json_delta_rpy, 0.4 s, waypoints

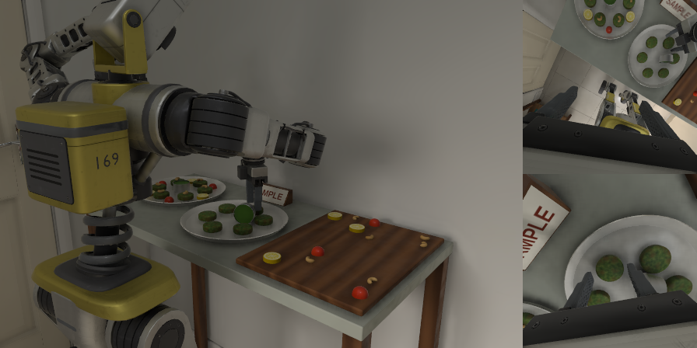R 489 20 39, 0 0 -100, -60 -80 -1, 61. L 218 218 332, 14 3 -99, 20 -98 0, 110. Base. Camera -491 -678 462, 79 54 -27, 56 -83 0

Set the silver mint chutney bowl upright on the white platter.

{"right": {"position": {"x": -12.6, "y": -5.7, "z": 45.6}, "rotation": {"roll": -3.8, "pitch": -5.3, "yaw": 9.5}}, "left": {"position": {"x": -0.1, "y": 0.1, "z": -0.1}}}
